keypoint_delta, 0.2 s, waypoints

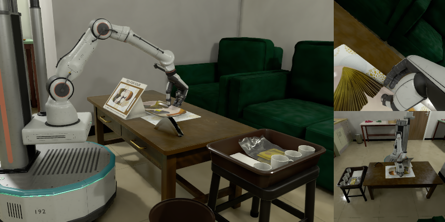R 40 457 1793, -20 97 -14, 78 25 57, 26, tips 21 43 176, 33 90 178, 9 90 178, -14 57 94, -30 56 84. Base. Camera 490, 0 27 96, 100 -1 0

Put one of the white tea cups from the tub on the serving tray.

R500483501498499495505502502t500497500i500502500m500503500r500499498l500501500 B500500500
